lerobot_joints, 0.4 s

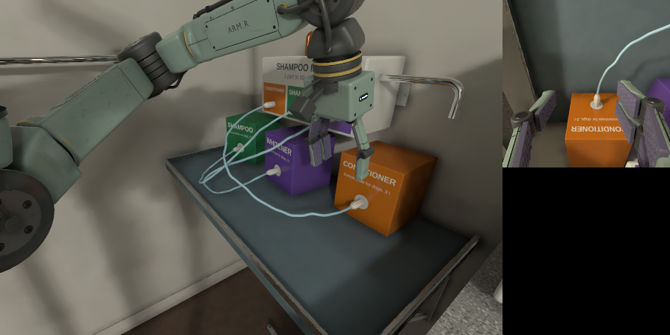R joints -22 110 71 108 -102 -96 -68, 629 -277 210, 23 -9 -97, 36 93 0, 72. Torso joints 610. Base. Camera 228 -376 382, 73 53 -43, 58 -82 -2
{"j1.pos": -22.5, "j2.pos": 110.5, "j3.pos": 70.8, "j4.pos": 107.5, "j5.pos": -102.2, "j6.pos": -95.6, "j7.pos": -68.0, "grip.pos": 60, "t1.pos": 609.7, "forward.pos": 0.0, "left.pos": 0.0, "turn_left.pos": 0.0}

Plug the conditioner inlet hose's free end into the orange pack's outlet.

{"done": true}
